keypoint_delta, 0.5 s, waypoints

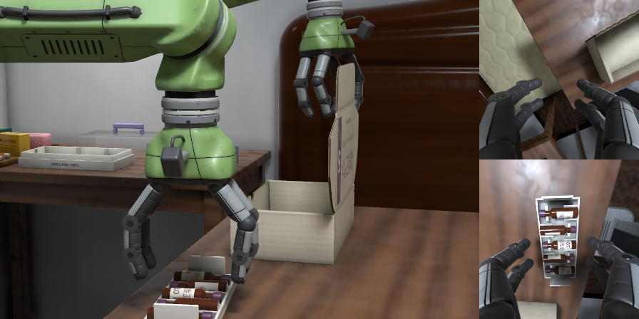R -51 236 784, 0 100 0, -99 0 14, 87, tips 18 -52 147, 18 52 147, -18 52 147, -18 -51 147. L 155 117 1283, 8 99 -7, -70 0 -71, 52, tips 18 34 147, 18 -34 147, -18 -34 146, -18 34 147. Base. Camera 286, 0 16 99, 100 0 0

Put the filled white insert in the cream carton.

R500532500475500503525500496t500513500i500488500m500486500r500512500 L501500501496499496503499502t500500500i500500500m500499500r500501500 B500500500
